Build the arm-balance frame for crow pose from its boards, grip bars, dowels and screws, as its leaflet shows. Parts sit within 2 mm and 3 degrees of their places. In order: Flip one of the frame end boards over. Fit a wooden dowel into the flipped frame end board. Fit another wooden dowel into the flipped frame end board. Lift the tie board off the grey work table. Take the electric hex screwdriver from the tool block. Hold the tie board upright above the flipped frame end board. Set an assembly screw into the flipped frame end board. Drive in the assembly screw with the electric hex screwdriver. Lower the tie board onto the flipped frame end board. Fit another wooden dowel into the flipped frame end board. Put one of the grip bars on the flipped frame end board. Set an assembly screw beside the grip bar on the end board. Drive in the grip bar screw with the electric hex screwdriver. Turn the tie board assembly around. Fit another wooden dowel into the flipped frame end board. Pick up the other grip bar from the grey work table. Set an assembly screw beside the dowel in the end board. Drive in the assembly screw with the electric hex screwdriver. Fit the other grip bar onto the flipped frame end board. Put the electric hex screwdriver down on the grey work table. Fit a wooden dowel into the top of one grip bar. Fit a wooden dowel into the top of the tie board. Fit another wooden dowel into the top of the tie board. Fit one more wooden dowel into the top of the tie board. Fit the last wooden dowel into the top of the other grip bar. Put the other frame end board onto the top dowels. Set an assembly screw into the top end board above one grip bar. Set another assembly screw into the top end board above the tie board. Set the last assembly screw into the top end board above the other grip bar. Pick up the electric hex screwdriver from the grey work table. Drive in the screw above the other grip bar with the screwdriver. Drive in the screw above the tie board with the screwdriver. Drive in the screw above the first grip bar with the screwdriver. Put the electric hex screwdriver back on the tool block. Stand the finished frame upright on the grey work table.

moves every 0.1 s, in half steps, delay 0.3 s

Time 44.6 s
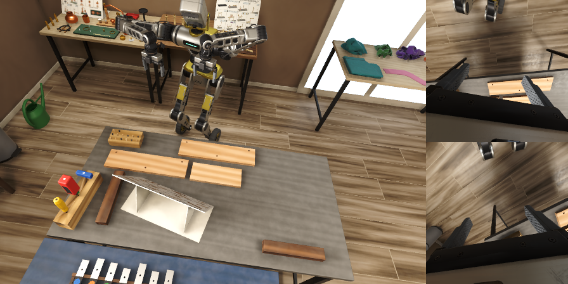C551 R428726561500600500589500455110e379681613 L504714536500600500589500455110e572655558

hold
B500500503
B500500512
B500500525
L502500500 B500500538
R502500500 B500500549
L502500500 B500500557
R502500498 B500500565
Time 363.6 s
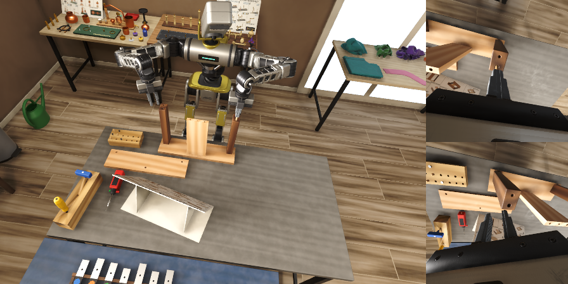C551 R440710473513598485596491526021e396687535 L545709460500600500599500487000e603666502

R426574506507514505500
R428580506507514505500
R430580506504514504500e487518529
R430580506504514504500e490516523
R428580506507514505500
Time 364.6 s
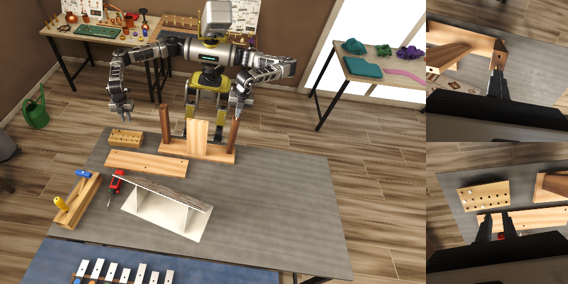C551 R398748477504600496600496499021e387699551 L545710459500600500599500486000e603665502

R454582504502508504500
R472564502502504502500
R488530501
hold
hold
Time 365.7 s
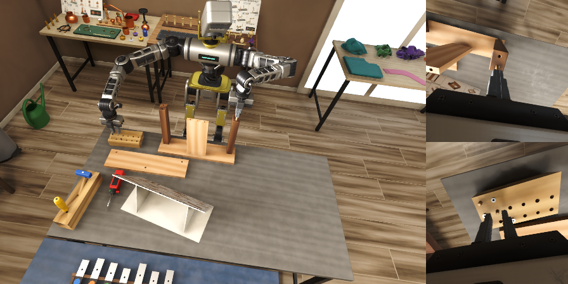C551 R380774479500600501599500487021e390707549 L545709459500600500599500486000e603665502

R502522498 L502542500
R502514498 L502550500502498500500
L502556500e504514498
R500502498 L502554500
hold
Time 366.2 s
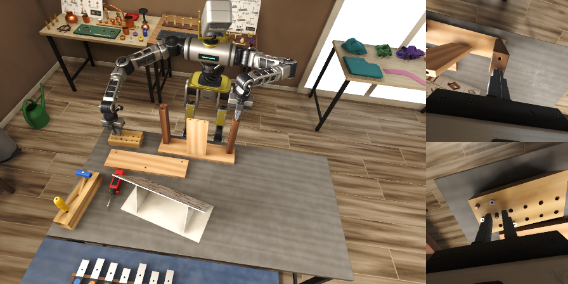C551 R380779479500600500599500486021e390709548 L545713460500600498599500486000e604667501

hold
L502544500
L502528500
L502514500
L502510500
hold
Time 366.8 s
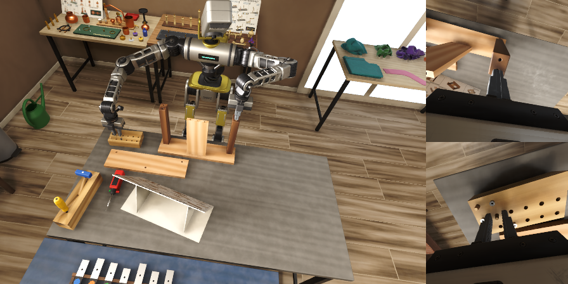C551 R380779479500600500599500486021e390709548 L545715460499600498599501487000e604667502

hold
hold
R500500500500500500479 L506488499
R500498500 L518468498
R500480500 L546464494
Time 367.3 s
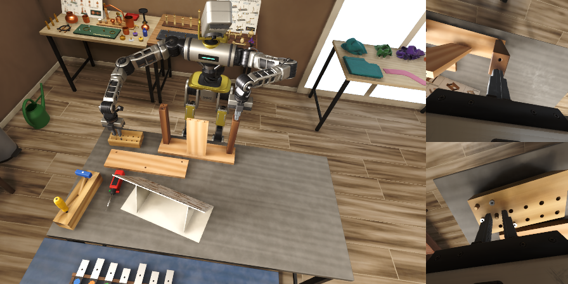C551 R380779479500600500599500486021e390709548 L545714460500600499599500487000e604667502

R500458500 L572476492
R502444498 L589486488
R508438497 L587490488e541506531
R526434496 L556494493
R547434492
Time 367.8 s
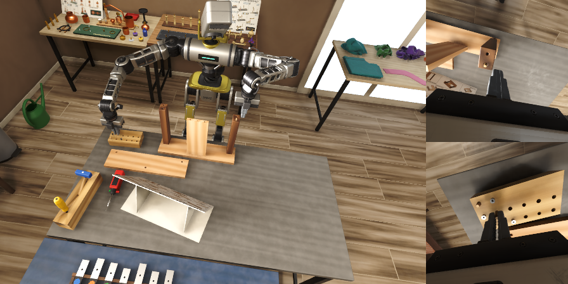C551 R380775479500600500599500486006e390707549 L554709459500600500599500487000e608667505

R563434488
R573432486
R579432485e508476475
R579432485
R577432485
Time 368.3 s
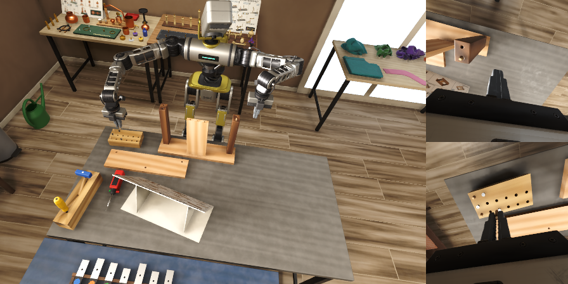C551 R389757477500600500599500486006e389702549 L566707457500600500599500487000e614668509

R577432483
R577432483
R579432485
R579432485e528462457 Le500500500
R579432485e533442459
